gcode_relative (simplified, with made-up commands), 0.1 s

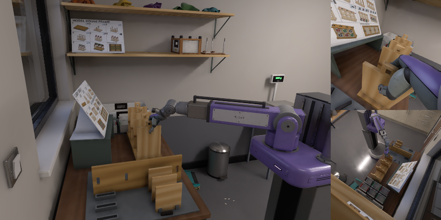R 605 -445 219, 37 0 -93, 11 -99 5, 29, tips 15 25 122, 21 69 123, 4 70 123, -13 70 119, -27 77 107. Base. Camera 863 775 757, -27 -91 -31, -96 27 3

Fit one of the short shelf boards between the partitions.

G91 G1 X0.0 Y0.0 Z0.0 A0.0 B0.0 C0.0 S29.8
